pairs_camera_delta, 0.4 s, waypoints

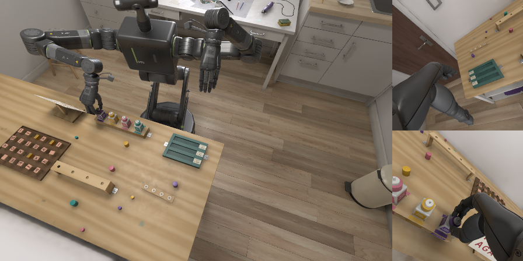R -506 -108 1018, -2 55 84, -33 79 -52, 19, tips 15 30 124, 24 63 125, 7 63 125, -10 42 56, -22 42 51. L 36 -214 816, -3 55 84, 17 -82 54, 96, tips 15 12 123, 21 -106 124, 4 -106 125, -13 -107 122, -28 -104 102. Base. Camera 901, 2 -55 -84

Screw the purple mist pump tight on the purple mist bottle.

R: position x=+1 y=+0 z=+0 rotation rx=-1.2 ry=+29.4 rz=+45.5 grip=-15 thumb thumb_x=+3 thumb_y=+18 thumb_z=-6 index index_x=-1 index_y=-9 index_z=-2 middle middle_x=-1 middle_y=-8 middle_z=-3 ring ring_x=+0 ring_y=+0 ring_z=+0 little little_x=+0 little_y=+0 little_z=+0 | L: position x=+1 y=+1 z=+0 rotation rx=+0.2 ry=-0.1 rz=+0.0 | base forward=+0 left=+0 turn_left=+0.0
